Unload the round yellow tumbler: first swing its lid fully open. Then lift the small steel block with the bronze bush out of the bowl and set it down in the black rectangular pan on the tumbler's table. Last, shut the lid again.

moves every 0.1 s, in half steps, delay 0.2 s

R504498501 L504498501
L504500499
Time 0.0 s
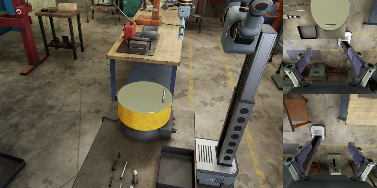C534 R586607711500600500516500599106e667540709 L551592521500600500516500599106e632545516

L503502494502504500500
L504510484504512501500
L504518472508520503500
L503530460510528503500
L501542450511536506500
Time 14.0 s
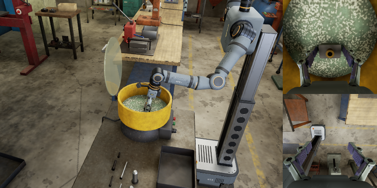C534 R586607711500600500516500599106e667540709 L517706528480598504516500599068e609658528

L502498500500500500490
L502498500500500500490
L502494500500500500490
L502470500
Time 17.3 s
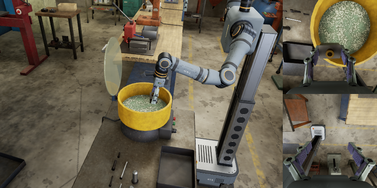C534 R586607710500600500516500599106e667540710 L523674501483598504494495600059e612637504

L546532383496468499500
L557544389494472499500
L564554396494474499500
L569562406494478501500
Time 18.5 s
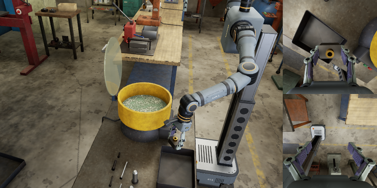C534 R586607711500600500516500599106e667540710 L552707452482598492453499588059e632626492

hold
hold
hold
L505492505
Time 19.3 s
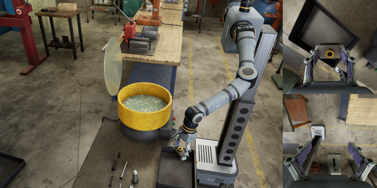C534 R586607711500600500516500599106e667540710 L557716449483598490452500588059e632631494

L504572503
L501580504
L501574504
L501560504
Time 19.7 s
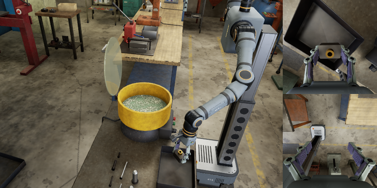C534 R586607711500600500516500599106e667540710 L557725449483598491452500588059e627640500

L503544504
L503534504
L503524504
L501518504
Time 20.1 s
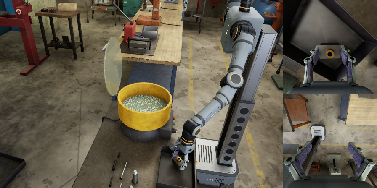C534 R586607711500600500516500599106e667540710 L557737449483598491452500588059e619645506

L501508504
hold
hold
L503496504
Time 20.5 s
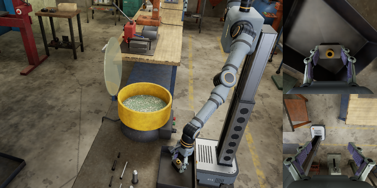C534 R586607711500600500516500599106e667540710 L557740449482598491452500588059e612644509

hold
hold
hold
hold
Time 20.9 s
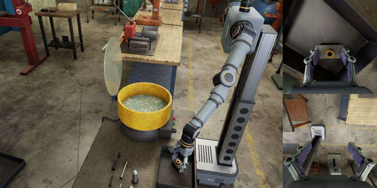C534 R586607711500600500516500599106e667540709 L557740449482598491452500588059e613644509

L504492503
hold
hold
hold
L504492503
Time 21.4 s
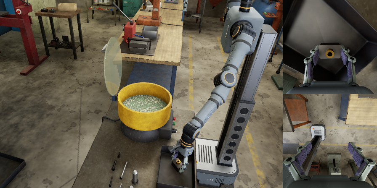C534 R586607711500600500516500599106e667540709 L557740449483598490452500588059e615645508

hold
hold
hold
L504496503500500500524
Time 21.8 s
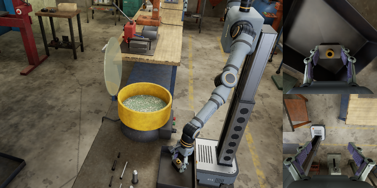C534 R586607711500600500516500599106e667540710 L557740449483598490452500588059e615645508

hold
hold
hold
hold
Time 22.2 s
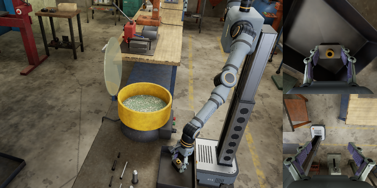C534 R586607711500600500516500599106e667540710 L557740449483598490452500588066e614644508

hold
L502490500
L504464501
L506436501
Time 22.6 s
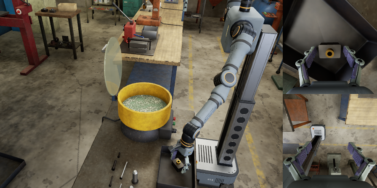C534 R586607711500600500516500599106e667540709 L557740449483598490452500588084e614644508

L503402508496502501500
L495382520494506501460
L477376539490512501460
L454382554486516498460
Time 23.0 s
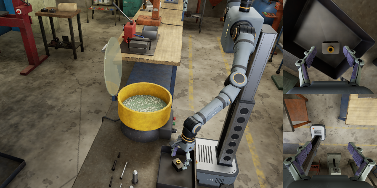C534 R586607711500600500516500599106e667540709 L557726449482598487452503588084e630639498

L437392566484518498460
L428396569482518500460
L426400571482518500460
L428402573482518500460
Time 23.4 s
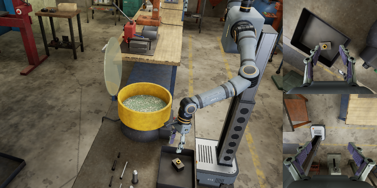C534 R586607711500600500516500599106e667540709 L547707459482596480461511591046e632627492

L431404578482518500469
L433404580482518502500
L434406584482518502500
L434408586482516502500
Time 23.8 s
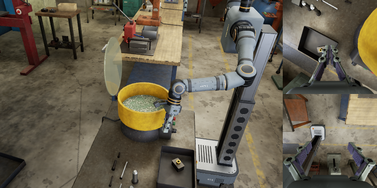C534 R586607711500600500516500599106e667540709 L535691472479594472471522593000e628630494

L436410590480516501500
L437410593480518501500
L439410595480518499500
L443412597480518499500
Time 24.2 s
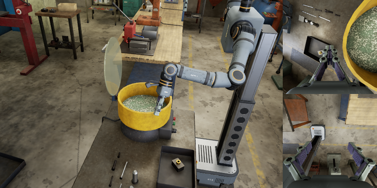C534 R586607711500600500516500599106e667540709 L524676487475590464480532593000e618641504

L444414602478518499500
L448416606478518501500
L449418608478518499500
L451420611478518499500
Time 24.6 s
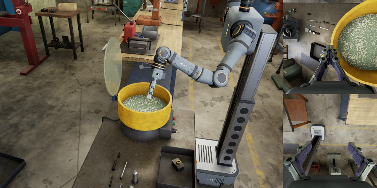C534 R586607711500600500516500599106e667540709 L514662503471585456490543590000e603649521

L451424613476520499500
L453428613476520499500
L454432617476520499500
L456434619476520501500
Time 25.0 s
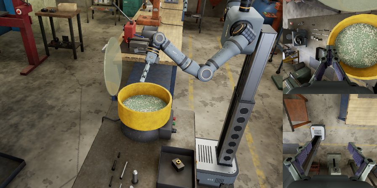C534 R586607711500600500516500599106e667540709 L505649522466579449500555584000e591650544

L458440621474522501500
L459444624474522499500
L459452626472522498500
L459460628472524498500
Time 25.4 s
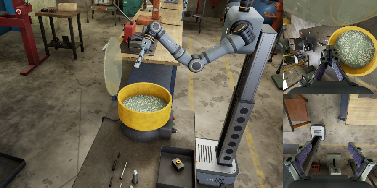C534 R586608711500600500516500599106e667540709 L497639542460571442510566574000e585646566

L457472627472524498500
L457482627472526498500
L453496627470526498500
L449512624468528500500
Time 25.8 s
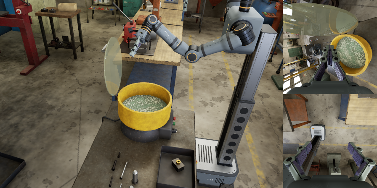C534 R586608712500600500516500599106e667540709 L490633565454562437521577560000e585639584

L441534611466530498500
L433554594466532498500
L428566555468530498500
L425574514470528498500
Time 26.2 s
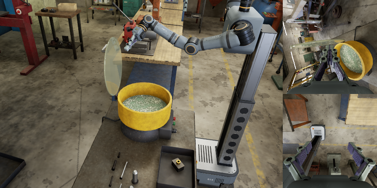C534 R586608712500600500516500599106e667540709 L480638585444549434531587539000e585631593

L430570468474526497500
L435556427480522497500
L453534411488518496500
L485510415497510494500
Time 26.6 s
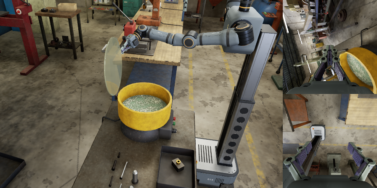C534 R586608712500600500516500599106e667540709 L467649585435539435536591518000e580621590

L527492437506504489500
L566480456511498481500
L596480472515496476500
L620490476518494472500
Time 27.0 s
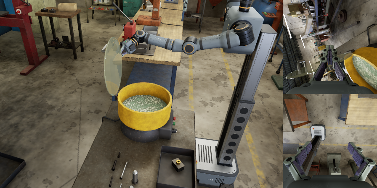C534 R586607711500600500516500599106e668540710 L467649574435543438543589517000e583634585

L635506471520492468500
L641530468521492466500
L637552470521490464500
L623574472521490464500
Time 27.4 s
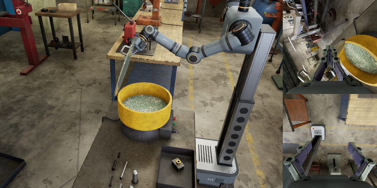C534 R585608712500600500516500599106e668540710 L488650571445560442557578527000e592649585

L604592477523490463500
L581602482521490464500
L560602486518492468500
L542592489516494474500
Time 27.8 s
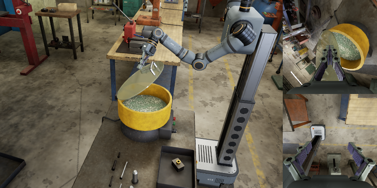C534 R586607711500600500516500599106e667540710 L506664567461577449569561539000e599657582

L527576492513494478500
L517558494510496483500
L509540495508496489500
L504528497505498493500
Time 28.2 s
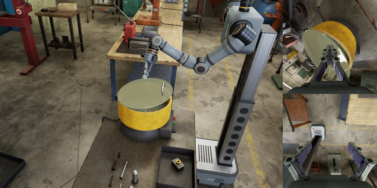C534 R586608712500600500516500599106e667540710 L511678565474585454575547546000e601660578

L503518496505498495500
L503510496503500496500
hold
hold
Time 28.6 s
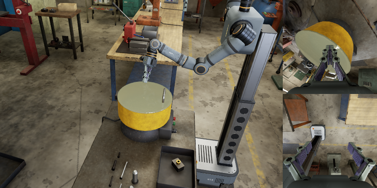C534 R586608712500600500516500599106e667540710 L512682565478587456576543548000e600659576

hold
L495476509
L485446520500500500540
L473410535500500500540
L468392540500500500540
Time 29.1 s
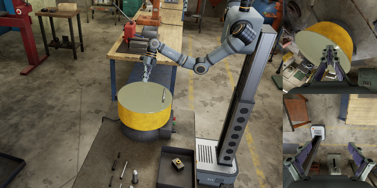C534 R586608711500600500516500599106e667540709 L511679567478587456577543548000e598658577

L470392542500500500540
L475406535500500500540
L485438520500500500540
L495470507502500500540
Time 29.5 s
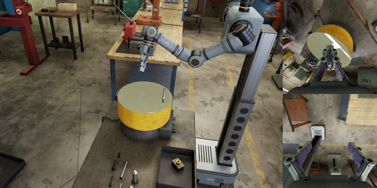C534 R586608712500600500516500599106e667540709 L505662574479587456577543548000e589647582

L500490498502500502540
L501498496500500502540
L503498496500500502540
L502498498500500500540
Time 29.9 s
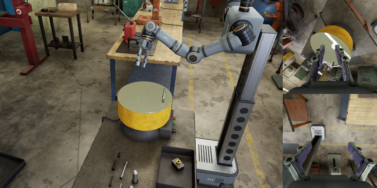C534 R586608711500600500516500599106e667540710 L504658575478587456577543548048e588644583

L502498498500500500540
L502498498500500500530
hold
hold
